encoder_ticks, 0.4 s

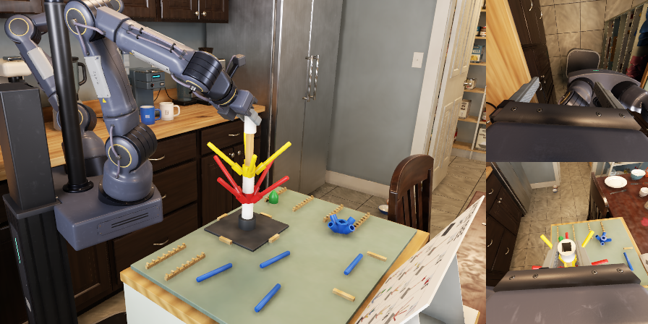R joints 58 -25 -8 117 45 64 84, 294 -429 343, 78 12 -61, 15 -99 0, 31. L joints -33 -18 -7 99 -21 107 22, 250 251 407, 0 0 -100, 0 -100 0, 110. Torso joints 585. Base. Camera -404 -1168 580, 64 70 -33, 74 -67 2
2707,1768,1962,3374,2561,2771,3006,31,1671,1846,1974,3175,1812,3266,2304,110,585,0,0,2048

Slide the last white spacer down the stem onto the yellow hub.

2695,1791,1940,3419,2586,2729,2943,0,1671,1846,1974,3174,1812,3266,2304,110,585,0,0,2048
